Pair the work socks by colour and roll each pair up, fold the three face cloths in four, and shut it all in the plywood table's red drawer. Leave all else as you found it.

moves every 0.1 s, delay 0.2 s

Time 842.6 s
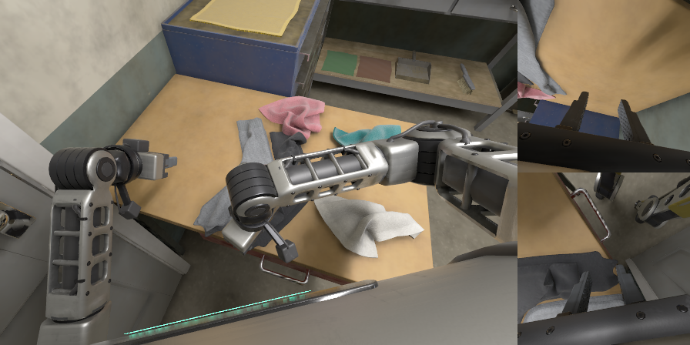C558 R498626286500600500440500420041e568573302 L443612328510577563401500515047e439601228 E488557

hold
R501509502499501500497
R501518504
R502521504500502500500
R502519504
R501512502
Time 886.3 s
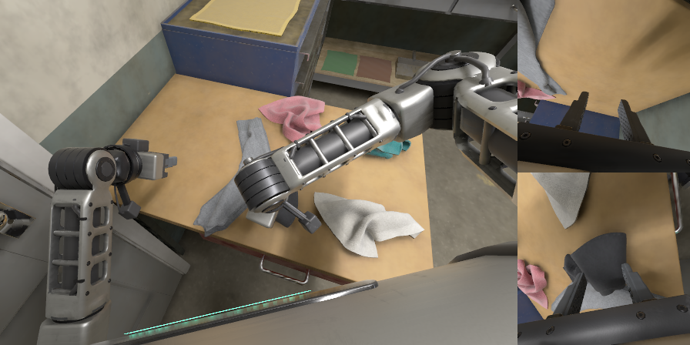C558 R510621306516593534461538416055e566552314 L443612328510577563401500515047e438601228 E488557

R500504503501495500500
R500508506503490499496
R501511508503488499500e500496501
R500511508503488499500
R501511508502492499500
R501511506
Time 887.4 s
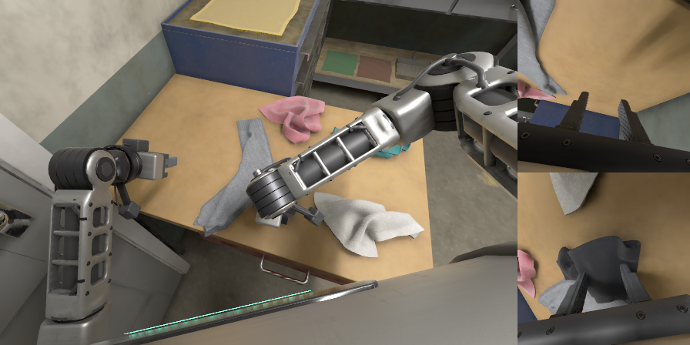C558 R510630311510591541478542412042e567553314 L443612328510577564401500515047e438601228 E488557

R501504503500500500490
R502505503
R501504503500500500490
R502504502500500499490
R501504502
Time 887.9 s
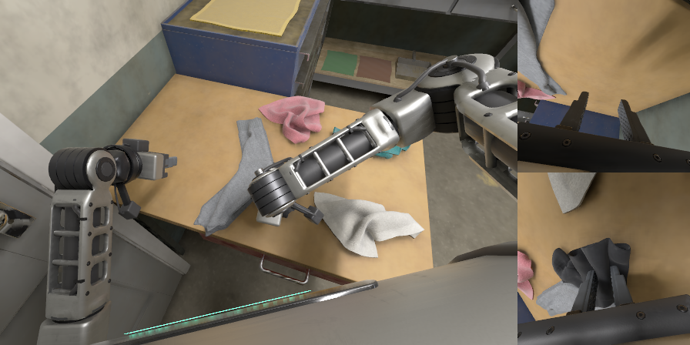C558 R510632313509591541479542412022e567553314 L443612328510577564401500515047e438601228 E488557

R501504502
R501504501500501500493
R501504501500501500493
R501503501500500500495
R501503501500500500495
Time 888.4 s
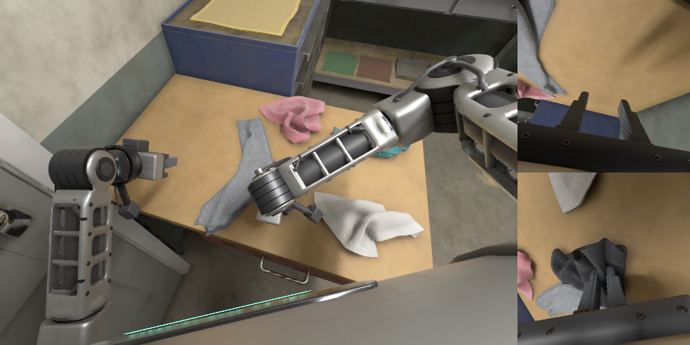C558 R511632313510591541479542412011e567553314 L443612328510577564401500515047e438602228 E488557

R502503501500500500495
hold
R501503501
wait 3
R502499500495501501500
R502495498490501502500
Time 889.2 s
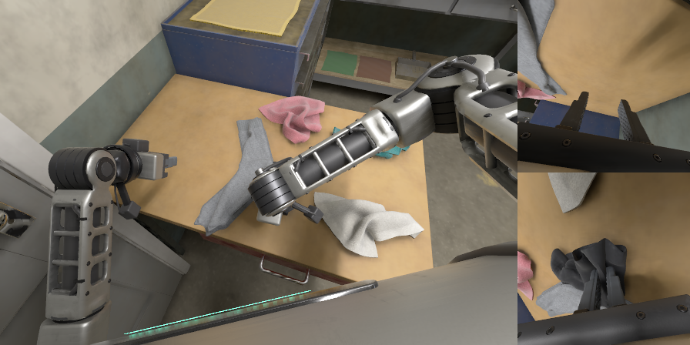C558 R511632313510591541479542412010e567553314 L443612328510577564401500515047e438602228 E488557

R501492497487500503500
R501490496487500503500
R500489496487501503500
R500489496486500503500
R500490496485500504500e512489499
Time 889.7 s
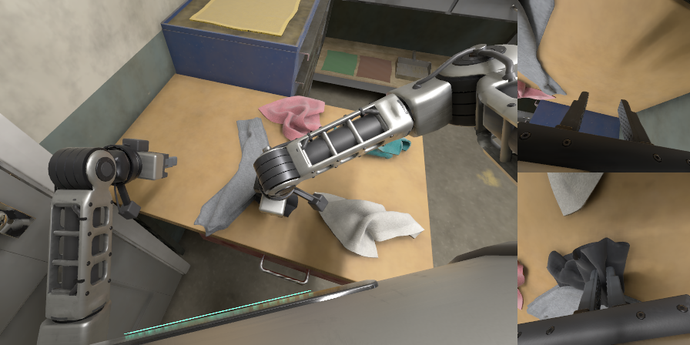C558 R511629312507596526477526406010e573549313 L443612328510577563401500515047e438601228 E488557

R500492495483500504500e512490499
R500493494482500504500
R500492494482499505500
R499492494483499505500
R500493495483499504500
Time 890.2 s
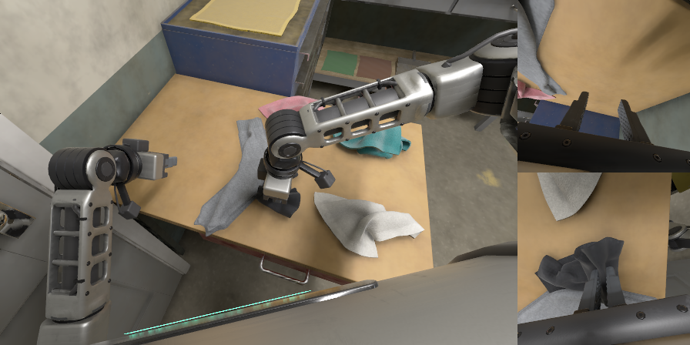C558 R511624309500600497476497403010e579545313 L443612328510577563401500515047e438601228 E488557

R501496499482500504500
R502500503482500505500
R503502505482500506500
R503502506483500506500
R503502506483500505500
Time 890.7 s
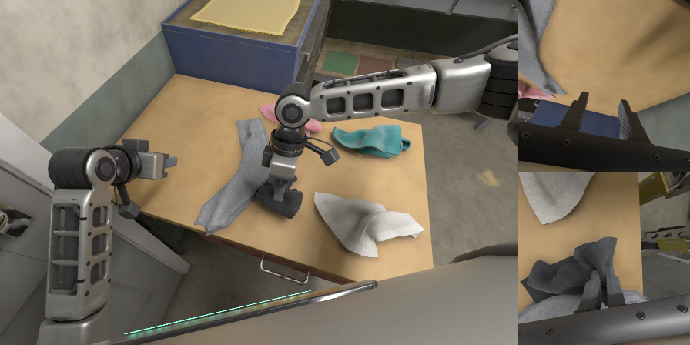C558 R512621308492593465479464409010e582546311 L443611328510577563401500515047e438601228 E488557

R502502506483500505500
R502504508485500505500
R503506510487499504500
R503507512488499503500
R503508512489500503500
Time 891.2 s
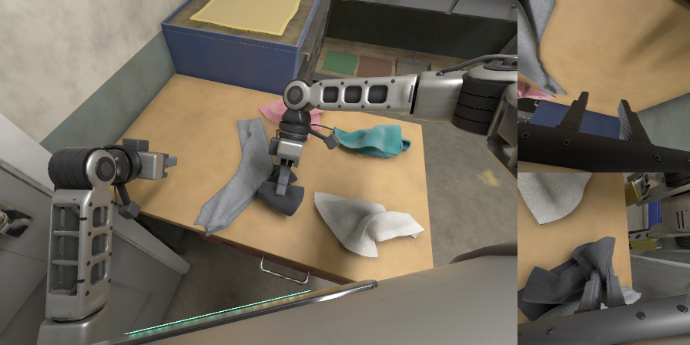C558 R513623312483577438484436425010e579553310 L443611328510577563401500515047e438601228 E488557

R503507513489500503500
R503507512489499503500
R502504507493500502500
hold
R501500501500500500500
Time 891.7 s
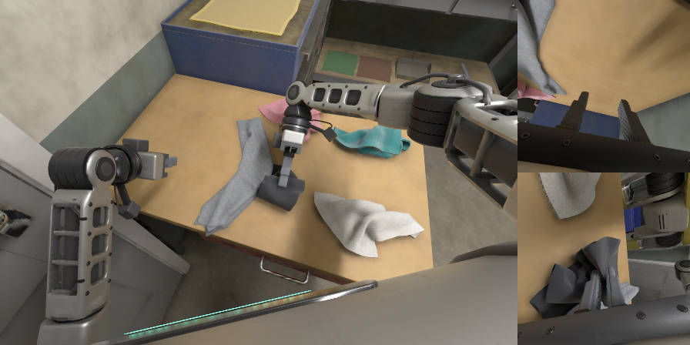C558 R514626319480560423489420440009e565560311 L443611328510577563401500515047e438601228 E488557

hold
hold
hold
hold
hold
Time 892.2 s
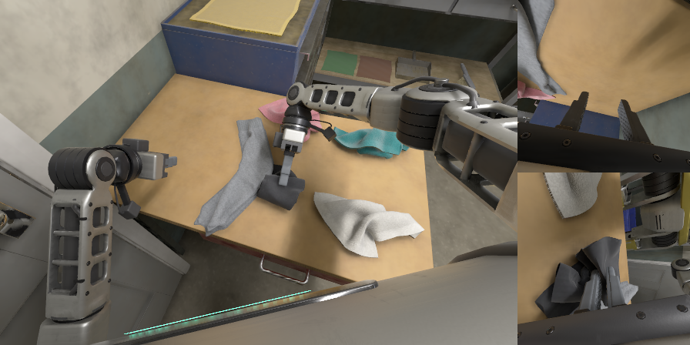C558 R515627319479559422490419442009e564561311 L443611328510577563401500515047e438601228 E488557

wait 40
R501501505
R503501510
R503501513
R503501512500501500500
R502501507
hold
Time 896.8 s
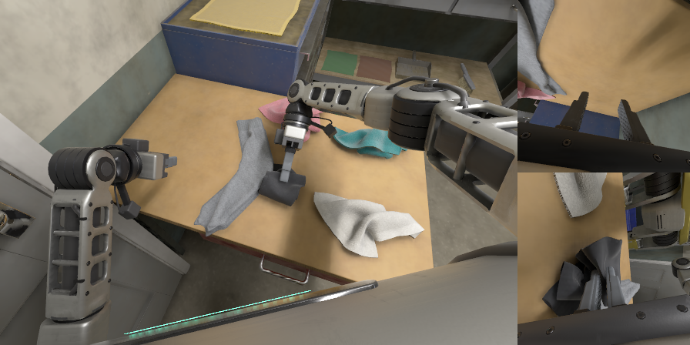C558 R516627323479559422489419442009e559561311 L443611328510577563401500515047e438601228 E488557

hold
hold
R500498500501500500516
R500496500
R501494503
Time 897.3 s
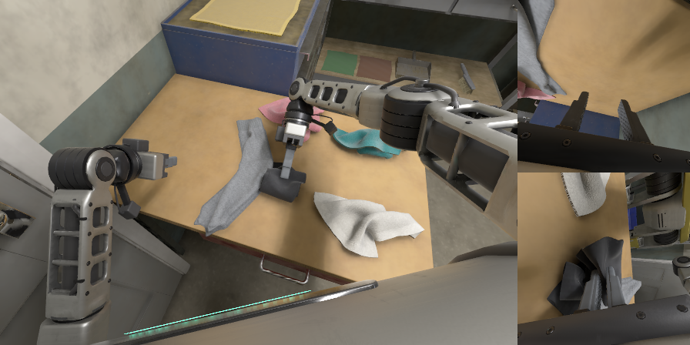C558 R516627325479559422489419442011e557561311 L443611328510577563401500515047e438601228 E488557

R501494505
R502494506
R502494506
R502494507
R502494506
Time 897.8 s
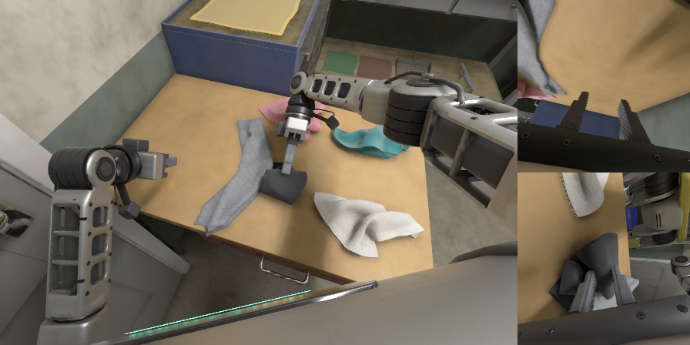C558 R517624327478560423489420441025e558560312 L443612328510577563401500515047e438601228 E488557

R501497504
hold
R500500500
hold
R500500500501500500505
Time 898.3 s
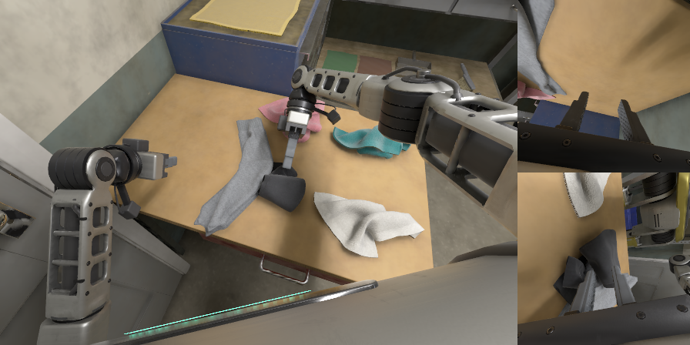C558 R517622329478560423489420441025e556559312 L443611328510577563401500515047e438601228 E488557

R500497500506500498500e521489502
R500492499511501497506
R500489497514501496500
R500489497516501496505
R499488498516500496500
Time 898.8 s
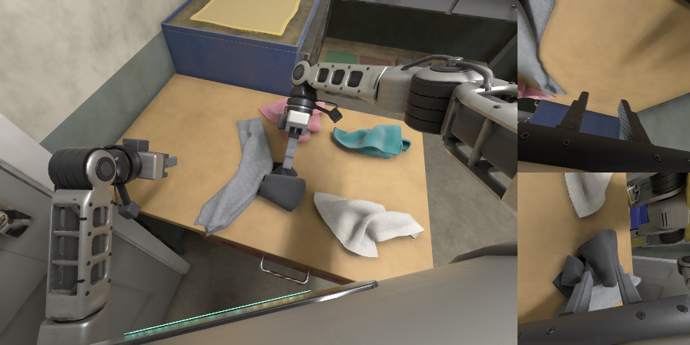C558 R517620329480569430486427433035e564555313 L443612328510577564401500515047e438601228 E488557

R499488498516500496500
R499493496515501495500
R499499494515501495504e515485498
R497503493515501495500
R497504492516501495500
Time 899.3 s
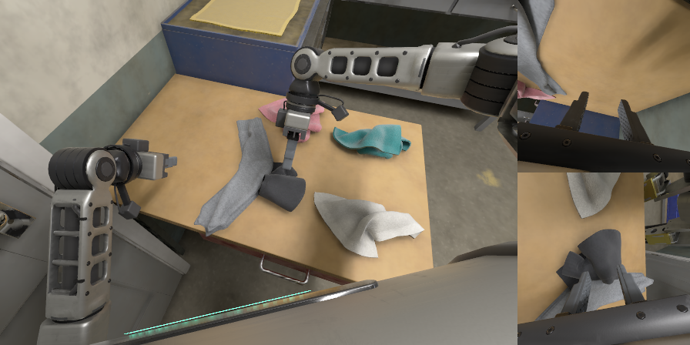C558 R517616327486588454480452415044e579545313 L443612328510577563401500515047e438601228 E488557

R497504492516501495500
R497503493515501496503
R498503494515501496500
R498503493516501495500
R498503493516501495500
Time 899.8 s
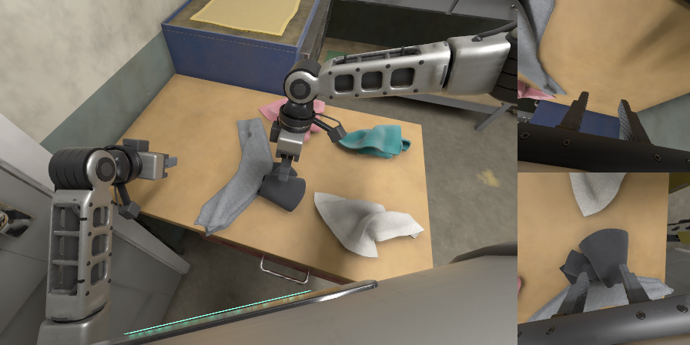C558 R515617323494598482475481405047e584540312 L443612328510577563401500515047e438601228 E488557

R497503493515501495504
R497502493515501495500
R497502493516501495500e486498506
R498502493516501495500
R498502493515501495504
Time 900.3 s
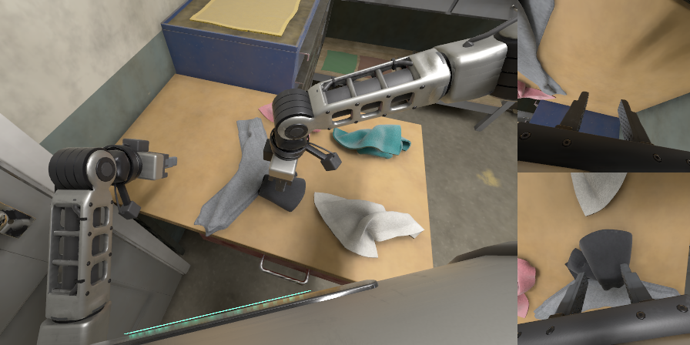C558 R514619319503599512473512404051e581539313 L443612328510577563401500515047e438601228 E488557

R498501493515501495500
R498501493516502495500
R498501495511501497500
hold
R500500500501500499500
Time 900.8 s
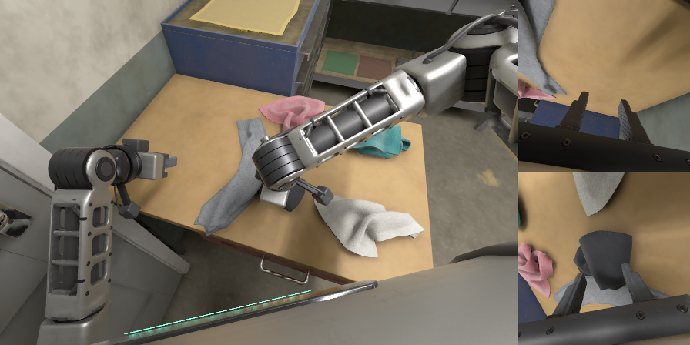C558 R513620315511591539474541413055e571542316 L443612328510577563401500515047e438601228 E488557

hold
hold
R500505497499503500500
R500509495499505500500
R500511493500506500500
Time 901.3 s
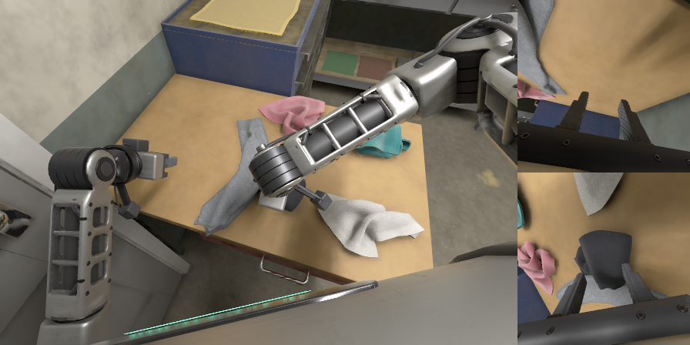C558 R513620315513590541474543414055e568543316 L443611328510577564401500515047e438601228 E488557

R499511493500506500503
R499511493499506500500
R500511495499506501500
R501511498500504500500
R501511502
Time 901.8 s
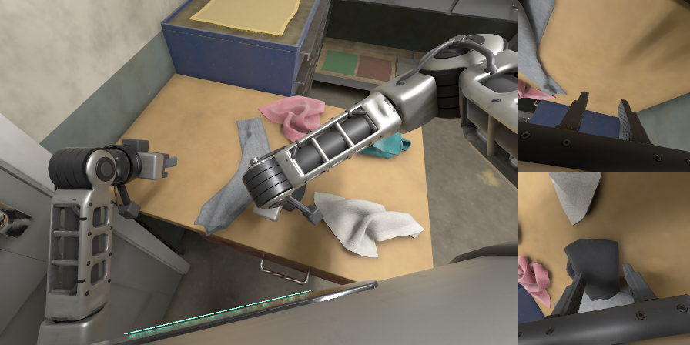C558 R513626312517591538464542417058e566548315 L443612328510577563401500515047e438601228 E488557

R501510504
R502509504500500501490
R502507503
R502504502500500500490
R501503501
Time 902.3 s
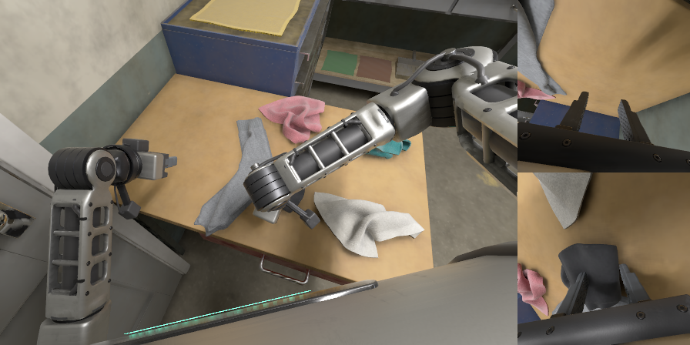C558 R513631313518591538461542418048e565551314 L443612328510577563401500515047e438601228 E488557

R501503501500500500490
R500503502
R501503502500500500490
hold
R501503501499500500497
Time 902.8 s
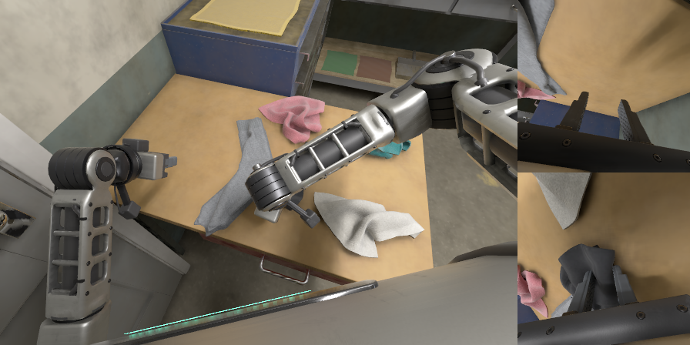C558 R514632314518591538462542418020e566552314 L443612328510577564401500515047e438601228 E488557

R501503501499500500490
R501502501500500500491
R500502500500500500494e498498501
R500503500500500500494
R500503501499500500495
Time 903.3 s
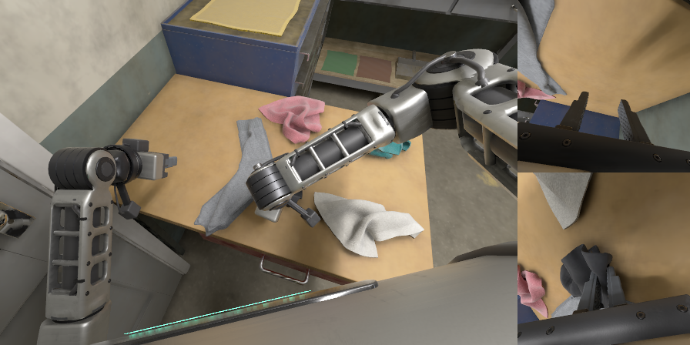C558 R514633314518591538462542418009e566552314 L443612328510577564401500515047e438601228 E488557

R501502500499500500495
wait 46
R500503500
hold
R501502500 L500501498
R503499497496500502500 L500501491499500500500
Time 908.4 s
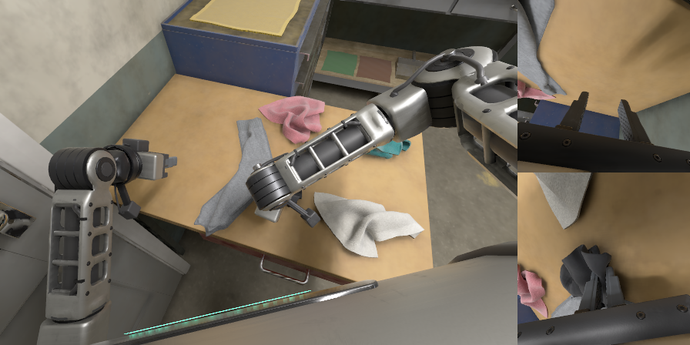C558 R514633314518591538462542418009e566551314 L443612328510577564401500515047e438602228 E488557

R505496495493500503500 L500502483497499500500
R505495493492500503500 L500502480497499501500
R505494493493500503500 L499503479497499501500
R505493493493500503500 L499503479497500500500
R505490495493501503500 L500503480497500500500
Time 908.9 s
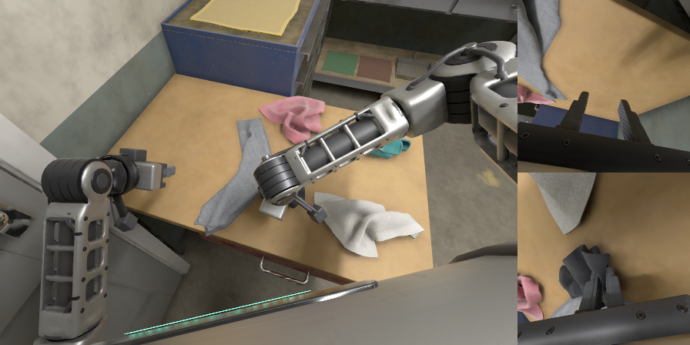C558 R516631312514594530461533414008e570549314 L443612320508579561401500514047e438602223 E488557

R502482498492503504500 L501504482497499501500
R500474502492506505500 L501504484497499501500
R500471505493507505500 L501505484497499500500
R500471505493507504500 L501505484
R500470504492507504500e513482498 L501505484498500500500
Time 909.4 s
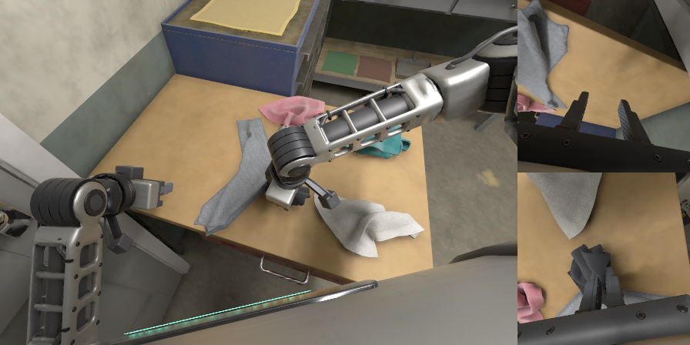C558 R517621311508598516454518413008e579544313 L444614310507582557401500513047e439602215 E488557

R500470505492507504500e512481498 L501505484497500501500
R500471505493507505500 L501505484
R496474506493508505500 L501505485498499500500
R484484510495511504500 L500505486498499500500
R471495515496515504500 L498507488497499500500
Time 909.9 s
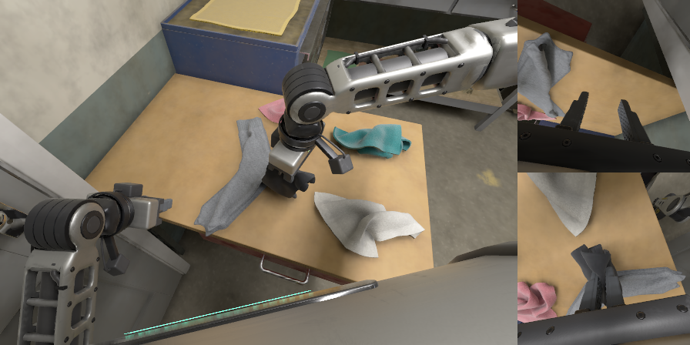C558 R517605313501600502442502419008e586535312 L444617302506584553401500512047e439600207 E488557

R465500518497516504500 L497508489497499500500
R465500518498516505500 L498507488
R465500517498516505500 L498507487498500501500
R465500517498516505500 L498507488497499501500
R464500518498516505500 L498507489497499500500
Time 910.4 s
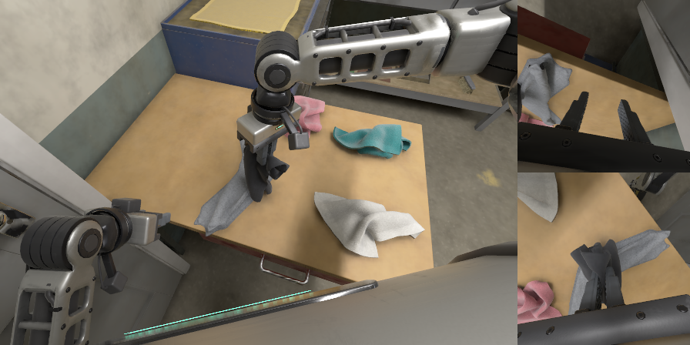C558 R501602322493600496422492437008e577536315 L444620295506586550401500511047e439599201 E488557

R465500518498516505500e473502505 L498507488498499500500
R465500518498516505500 L498507488498500500500
R465499518498516505500 L498507488498500500500
R465499518498516505500 L498507488497499500500
R466500518498516504500 L498507488
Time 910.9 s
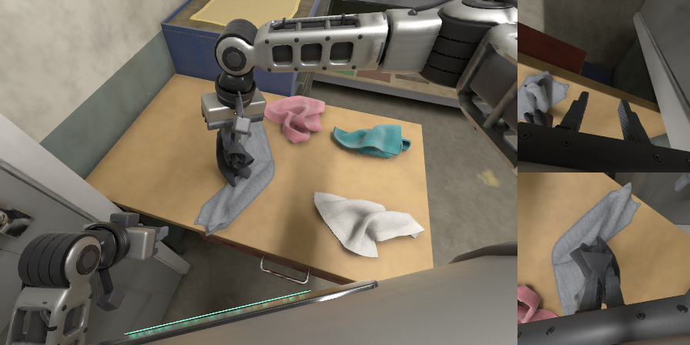C558 R482602331483598495409483463008e562538318 L442624288505589546400500510047e439597195 E488557

R465500518498516504500 L498506488498499501500
R468501516498515504500 L498506489498500501500
R481505510499509503500 L499506492498500500500
R495511504 L499507495e504498497
R501513501 L499506497498500500500e504499498
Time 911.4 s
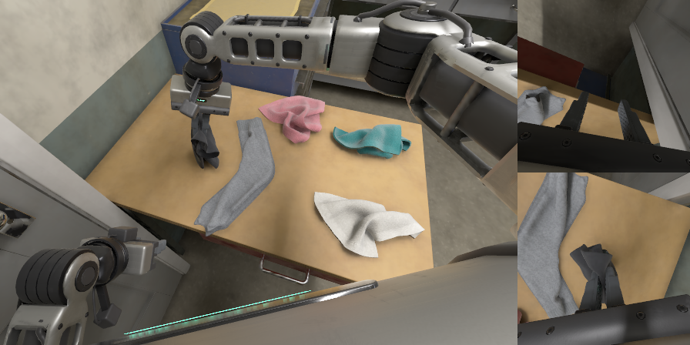C558 R464603340475597497404475491008e546541317 L441627282503590542400500509047e439594189 E488557

R501512500 L500505498e501499499
R500507499 L500503499
L500502499
R500500500
hold
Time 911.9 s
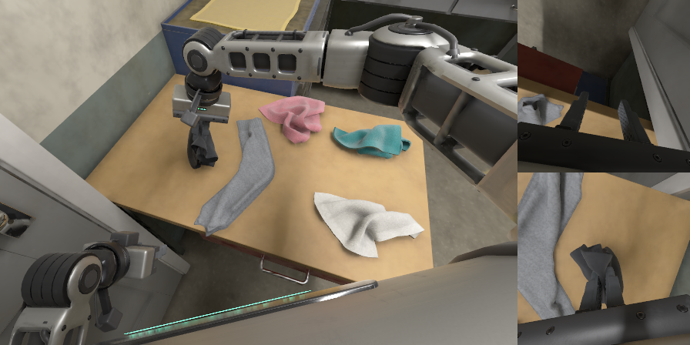C558 R464608340474597497404474491008e544544317 L441630281503591541400500509047e440594188 E488557

R500500500500501500500
hold
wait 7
R494505500500500497500
R488510499501501495500
R486512498501501496500
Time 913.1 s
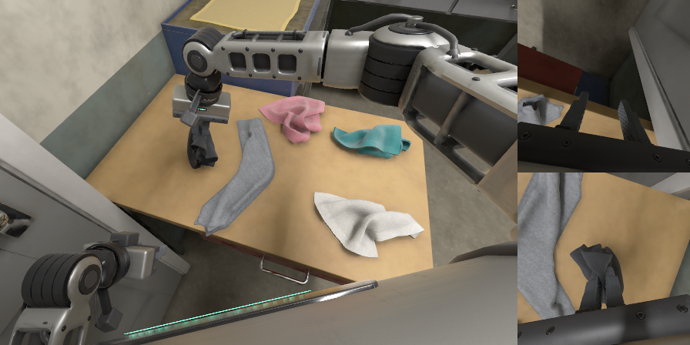C558 R464608340474597497404474491008e544544317 L441630281503591541400500509047e440594188 E488557

R488510498
R488509499500500499500
R487509499500500498500
R487510499
R488509499
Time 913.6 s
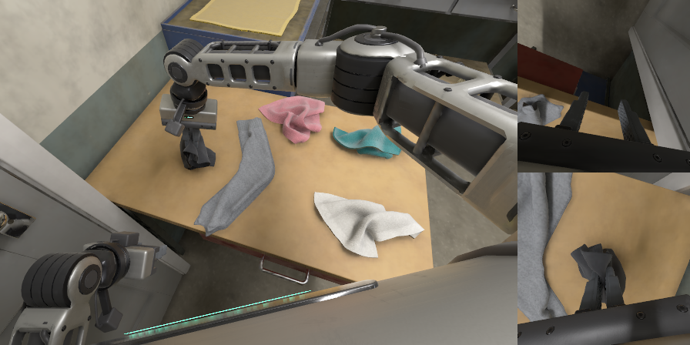C558 R457613340480598498402480491008e534546314 L441630281503591541400500509047e440594188 E488557

R488509499500500499500
R488509499500500500500
R494507499500501506500
R501504501500501512500e525506509
R505503501499500515500
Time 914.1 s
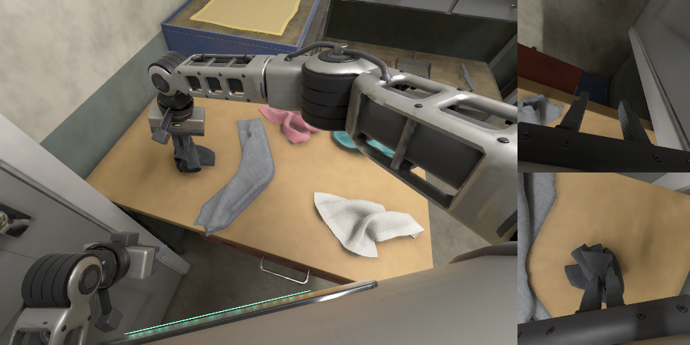C558 R451618339482598498402482491008e524549309 L441630281503591541400500509047e440594188 E488557

R504503500498500516500
R503503500498500516500
R504503500498500515500
R507504501499501514500
R510506501499501514500
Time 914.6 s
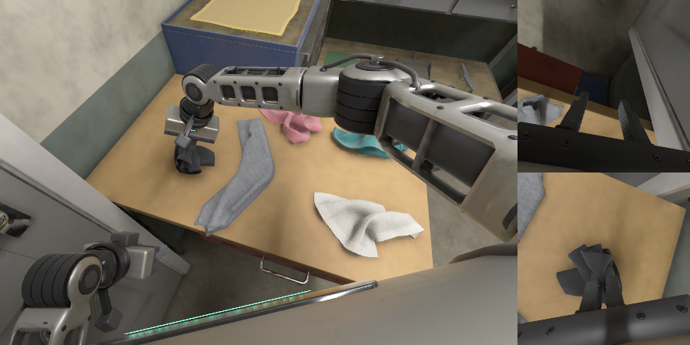C558 R452621339457590496410457492008e539555312 L441630281503591541400500509047e440594188 E488557

R511506501499500513500
R511506501499500513500
R511506500498500513500
R512507501498500513500
R512506501499500513500
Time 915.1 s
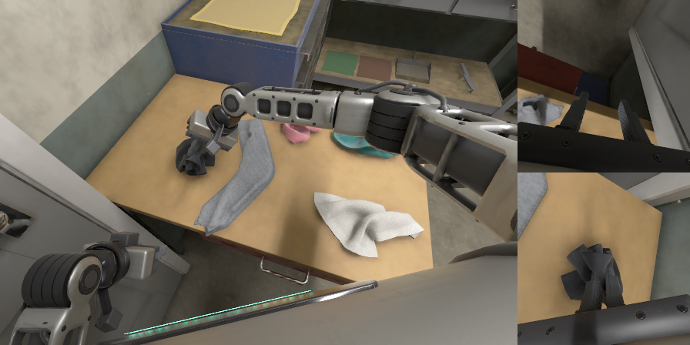C558 R457623340436577495424436493008e554564310 L441630281503591541400500509047e440594188 E488557

R511505501499500512500
R507503501500500508500
hold
hold
hold
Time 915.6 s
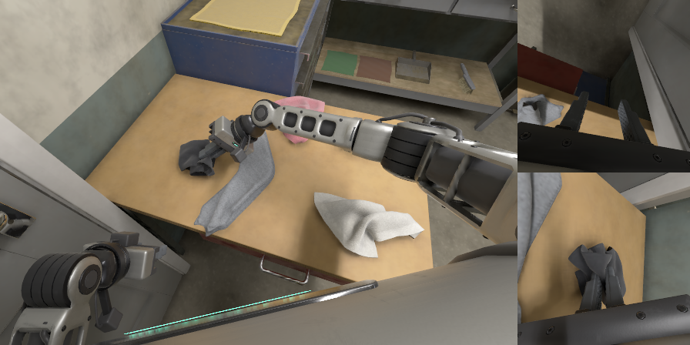C558 R462626340421561493439421495008e562573304 L441630281503591541400500509047e440594188 E488557

hold
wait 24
R504502500
R508503500499499501500
R510503500
R508503500
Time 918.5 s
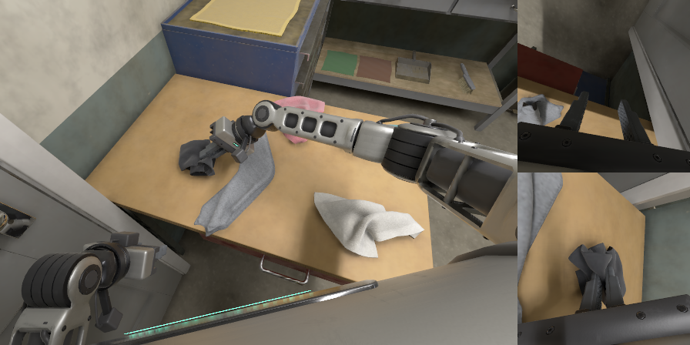C558 R463627340421562493439421494008e562573303 L441630281503591541400500509047e440594188 E488557

R505502499
hold
hold
hold
R500499501500500500518
